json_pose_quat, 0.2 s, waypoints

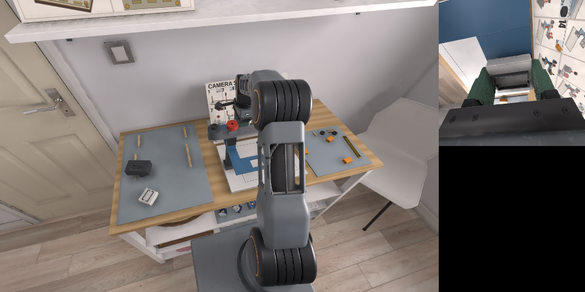R 572 -99 177, 0 1 -100, 100 -2 0, 55. Base. Head -15 50. Camera 14 147 737, 62 -17 -77, -26 -97 0
{"arm": {"position": [0.572, -0.099, 0.177], "rotation": [0.006, -0.714, -0.700, -0.004], "gripper": 0.055}, "base": [0.000, 0.000, 0.000], "head": [-0.261, 0.872]}

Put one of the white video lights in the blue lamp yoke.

{"arm": {"position": [0.572, -0.099, 0.175], "gripper": 0.045}, "head": [-0.260, 0.872]}
